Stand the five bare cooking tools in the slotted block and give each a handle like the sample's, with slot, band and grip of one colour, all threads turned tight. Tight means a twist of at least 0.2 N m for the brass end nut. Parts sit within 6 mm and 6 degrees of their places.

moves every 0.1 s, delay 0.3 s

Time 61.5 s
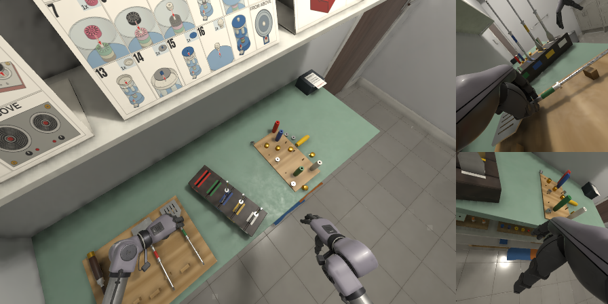C564 R582696252502598479487521597096t515488623i526605624m505606625r484606622l460602603e603624161 L447704262528594521425535443005t515463624i521444625m505444625r489460561l473462555e419643164

L513456520486498485500
L517455527482497482500r500499499l500499499
L519456529480497480500
L521458529479496478500
L521463529478496479500r500499499l500499499
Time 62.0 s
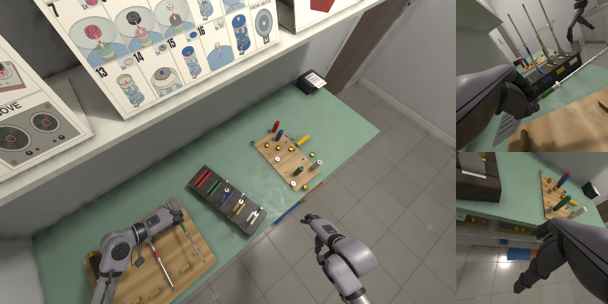C564 R581696252502598479487521597096t515488623i526605624m505606625r484606622l460602603e603624161 L451687266539592510431536437004t515463624i521444625m505444625r488459557l473462552e413643168

L521470529478496479500
L522478529479496478500
L521487527479496479500
L521494527479496479500
L522502527479496479500
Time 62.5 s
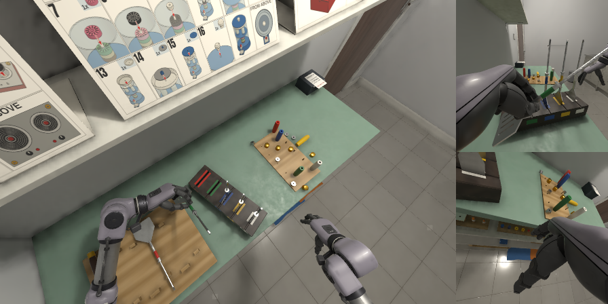C564 R582696252502598479487521597096t515488623i526605624m505606625r484606622l460602603e602624161 L463666280570569481448530420004t515463624i521444625m505444625r488457555l472460551e417650190

L522507527479496479500
L521509525480496480500
L519509522482496483500
L514507516486497488500
L509504511491498492500
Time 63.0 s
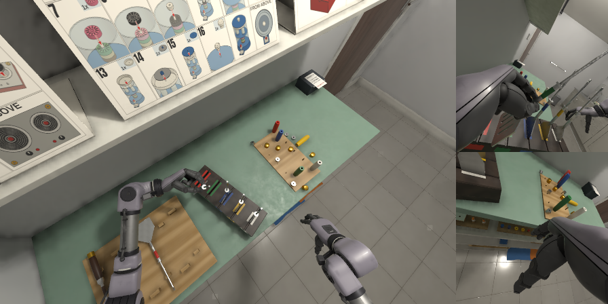C564 R582696252502598479487521597096t515488623i526605624m505606625r484606622l460602603e602624161 L475662294591526467463513408004t515463624i521444625m505444625r488457555l472460551e430653207

L504502505
hold
L500500500500500500500
hold
hold
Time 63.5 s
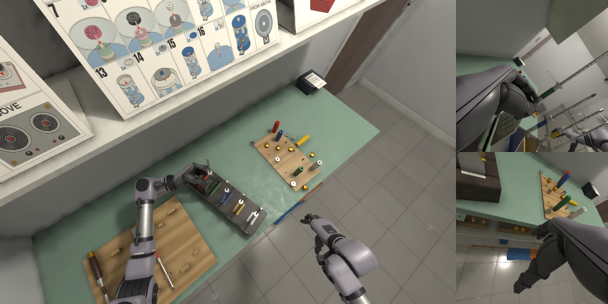C564 R581696252502598479487521597096t515488623i526605624m505606625r484606622l460602603e602624161 L482664302595500468468500405004t515463624i521444625m505444625r488457555l472460551e436653214

hold
hold
L500502500
L500504500501499499500
L501507500502498499500
L501510499502498499500
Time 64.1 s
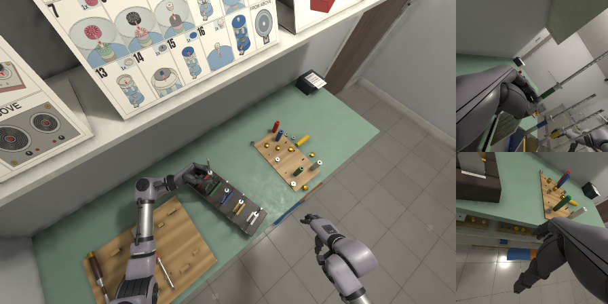C564 R581696252502598479487521597096t515488623i526605624m505606625r484606622l460602603e603624161 L482664302595500468468500405004t515463624i521444625m505444625r488457555l472460551e436653214

L501511499501499499500
L500511499
L500509500
L500509500
L500510500
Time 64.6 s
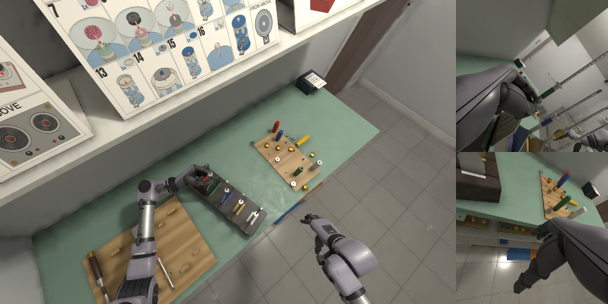C564 R581696252502598479487521597096t515488623i526605624m505606625r484606622l460602603e602624161 L482668302595499470470502405004t515463624i521444625m505444625r488457555l472460551e437654214

L500511500
L500512500
L500513500
L500512500
L500511500
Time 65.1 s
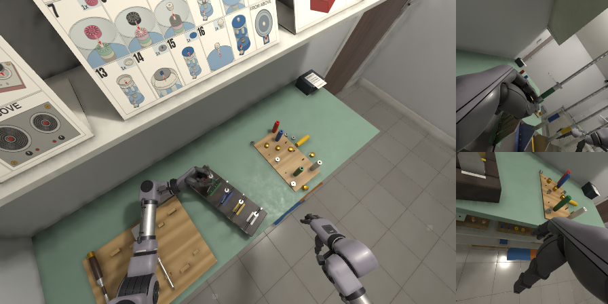C564 R581696252502598479487521597096t515488623i526605624m505606625r484606622l460602603e602624161 L482674301595499470470503405004t515463624i521444625m505444625r488457555l472460551e437653215

L500508501
L500505500
L500502500
hold
Li499512495m500508496
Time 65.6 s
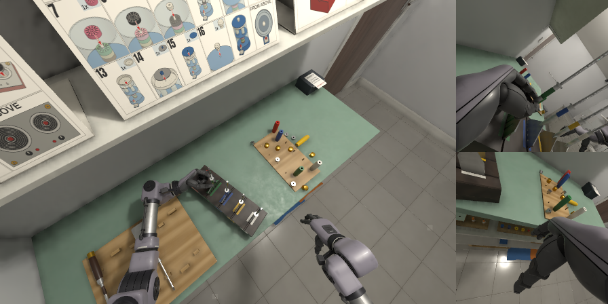C564 R581696252502598479487521597096t515488623i526605624m505606625r484606622l460602603e602624161 L482680301595499470470503405004t515463624i521444625m505444625r488457555l472460551e437653218

hold
hold
Lt501489496i500506498m500504498
Lt500499500i500500501m500501500
Lt500501500i500499500m500499500
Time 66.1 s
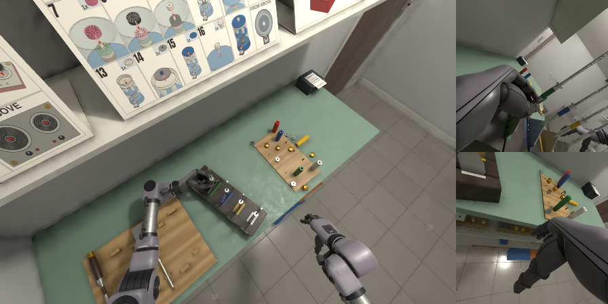C564 R581696252502598479487521597096t515488623i526605624m505606625r484606622l460602603e603624161 L482680301595499470470503405004t515463624i521444625m505444625r488457555l472460551e437653218

hold
Lt500500499i500499499m500499499
Lt500501500m500499500
Lt500505500i501495500m500495500r500500501
Lt500509500i501491500m500492500r500502505l500501504
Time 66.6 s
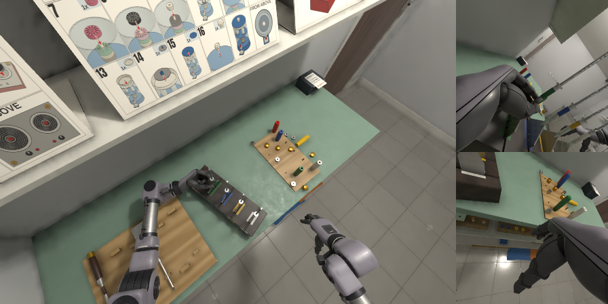C564 R581696252502598479487521597096t515488623i526605624m505606625r484606622l460602603e603624161 L482680301595499470470503405008t515465624i521442626m505442625r488457555l472460551e437653218

Lm500492500r500502507
Lt500504500r500502508l500501505
Ll500501504
Lr500500504l500501504
Lr500500502
hold
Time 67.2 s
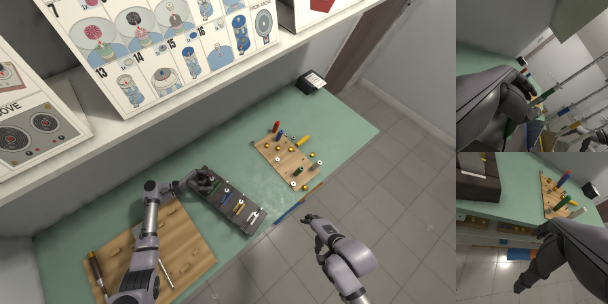C564 R581696252502598479487521597096t515488623i526605624m505606625r484606622l460602603e603624161 L482680301595499470470503405025t515474624i522433625m505433625r489460562l473461555e437653218

hold
Ll500500501
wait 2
L495496502
L490491502
L483487501502500501500
L478487496504500504500
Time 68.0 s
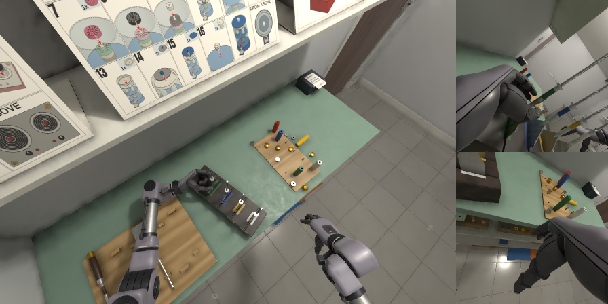C564 R582696252502598479487521597096t515488623i526605624m505606625r484606622l460602603e603624161 L482680302595499470470502405026t515474624i522433625m505433625r489460566l473462560e437653218

L474494486508501508500
L473502477512502512500
L472506471514503514500
L473507471514503514500
L474507471514503514500
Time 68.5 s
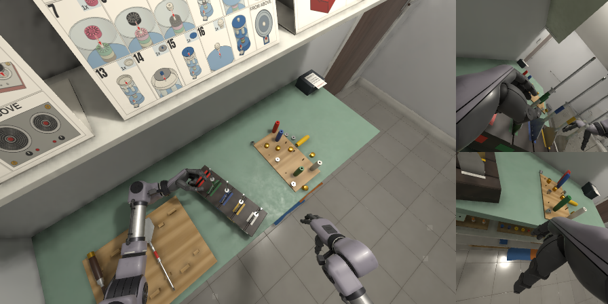C564 R582696252502598479487521597096t515488623i526605624m505606625r484606622l460602603e603624161 L471676298595510470469508405026t515474624i522433625m505433625r489460566l473462560e430652214

L474507471513502514500
L473507470514502514500
L473507470514503514500
L474507470514503515500
L475508470513503514500
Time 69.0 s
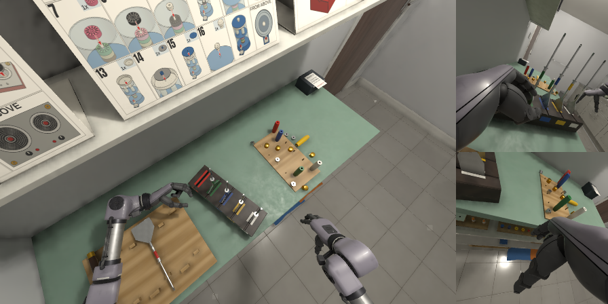C564 R581696252501598479487521597096t515488623i526605624m505606625r484606622l460602603e603624161 L457681283587542473461522411026t515474624i522433625m505433625r489460566l473462560e416650199

L474508469514503514500
L474508470514503514500
L474508470514502515500
L475508470514502515500
L475508469513502514500
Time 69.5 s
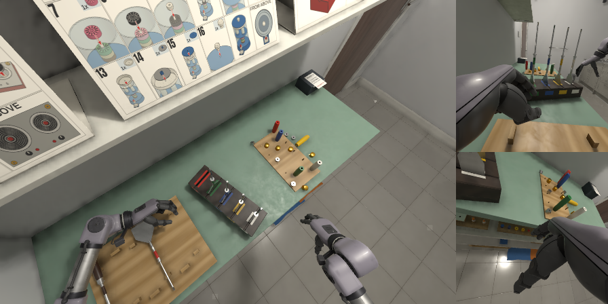C564 R581696252501598479487521597096t515488623i526605624m505606625r484606622l460602603e603624162 L442686268570569483449533421026t515474624i522433625m505433625r489460566l473462560e399639182

L474509469514503514500
L474509469514503515500
L474509469514503515500
L475509469514502514500
L477508472513502513500
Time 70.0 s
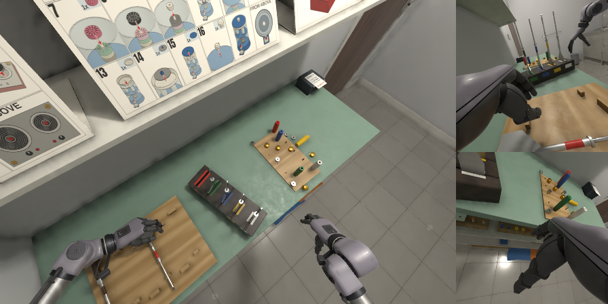C564 R581696252501598479487521597096t515488623i526605624m505606625r484606622l460602603e603623162 L427691252549587501436537432026t515474624i522433625m505433625r489460566l473462560e381618170

L482506479509502510500
L489504488506502506500
L495502494503501503500
hold
hold
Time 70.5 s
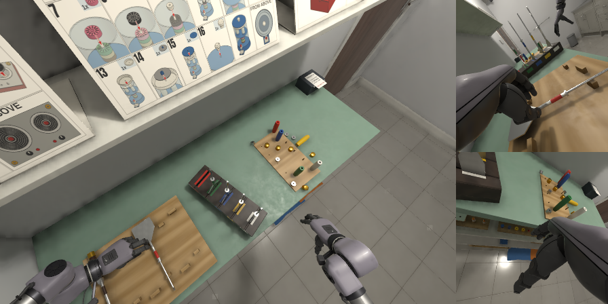C564 R581696252501598479487521597096t515488623i526605624m505606625r484606622l460602603e603624161 L415695240529594519426535442026t515474624i522433625m505433625r489460566l473462560e368594173

hold
hold
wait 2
L504504501
L508508504500501500500t501494499i500503499m500502499l500500499
L512513506t500499500i500502500m500501500l500501500
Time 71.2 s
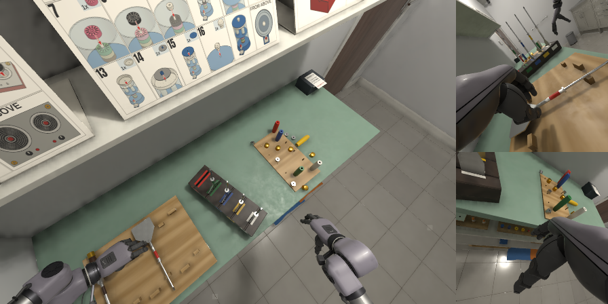C564 R581696252502598479487521597096t515488623i526605624m505606625r484606622l460602603e603624161 L414695239527594521425534443026t515474624i522433625m505433625r489460566l473462560e367592173

L512516508t500497500i500502500m500501500
L509516507t501490498i500505499m500505499r500500498l500500498
L506514505t500499500i500502500m500502500r500500501l500499500
L503510503t500498501i500504501m500504501r500500501
L502506501t499500501i500502501m500503501l500500501
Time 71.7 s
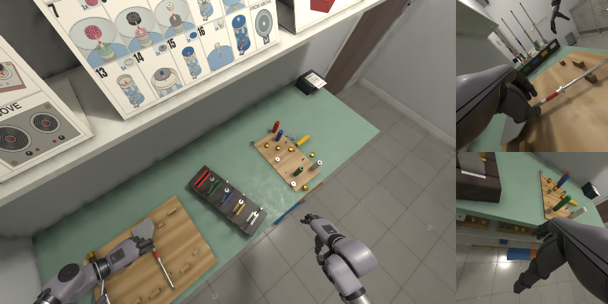C564 R582696252502598479487521597096t515488623i526605624m505606625r484606622l460602603e602624161 L419701241528594521425535444021t515471624i522435625m505434625r489460566l473463560e375605165

L501503500i500505500m500504501
Lt500496500i499507499m500505500
Lt500496500m500505500
Lt500496500i500505500m500506500
Lt500499500i500501500m500501500
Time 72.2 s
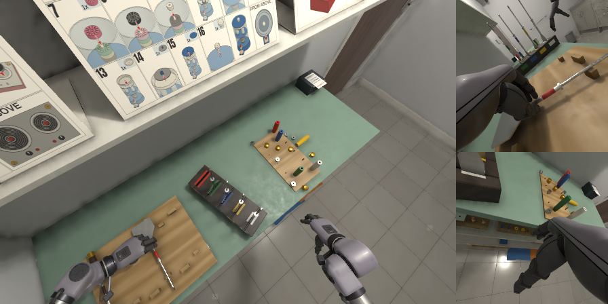C564 R581696252502598479487521597096t515488623i526605624m505606625r484606622l460602603e602624161 L421705242528594521425534444011t515466624i522441625m505440626r489460566l473462559e382614162

Lt501490497i500505498m500504498r500500498l500500499
L499501500t502481493i499509496m500508495r500500497l500500497
Lt503476490i499512495m500511494
Li499512495r500500497
Li499513495m500512494r500500497l500500498
L500499500l500500498
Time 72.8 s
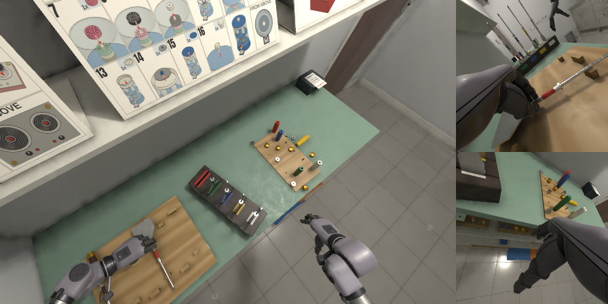C564 R581696252502598479487521597096t515488623i526605624m505606625r484606622l460602603e603624161 L421705242527594521425534444005t515464624i521443625m505443626r489460565l473462558e382613162

L500494500r500500497l500500498
L500488501l500499498
L501478503499500499500
L503470506497500497500r500499497l500499498
L508468514494499494500
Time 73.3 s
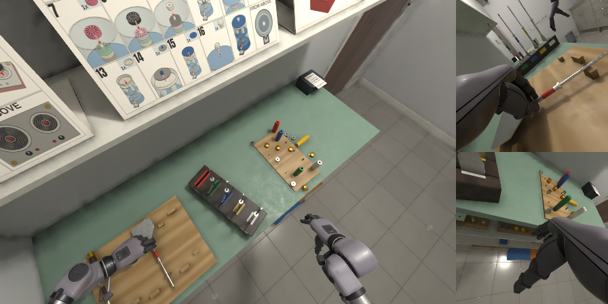C564 R582696252502598479487521597096t515488623i526605624m505606625r484606622l460602603e603624161 L420704242527594521425534444004t515463624i521444625m505444625r489460561l473462555e381612162

L513470523490498490500
L518471529488498487500r500499499l500499498
L519472533487498486500
L520474535485497486500
L522474537484497484500
